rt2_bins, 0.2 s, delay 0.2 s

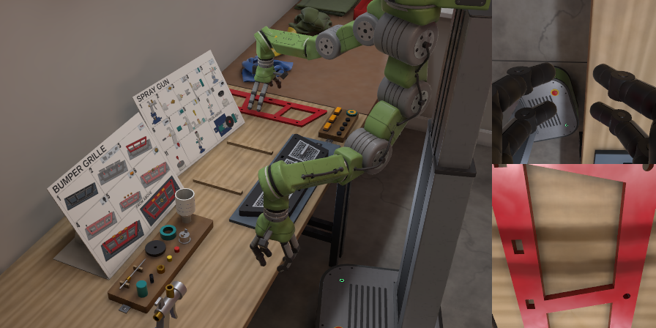R 507 -469 39, 0 0 -100, 27 96 0, 126, tips 18 -100 129, 18 101 130, -18 102 130, -18 -101 130. L 346 480 117, 0 0 -100, 96 -27 0, 29, tips 18 23 146, 18 -23 146, -18 -23 146, -18 23 146. Base. Camera 225 1590 1209, 14 -80 -58, -99 -17 0

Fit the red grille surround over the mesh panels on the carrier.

0 129 129 124 128 128 128 0 128 132 130 128 123 130 128 123 131 128 133 131 128 128 128 128 128 128 195 128 128 128 128 128 128 128 128 128 128 128 128 128 128 128
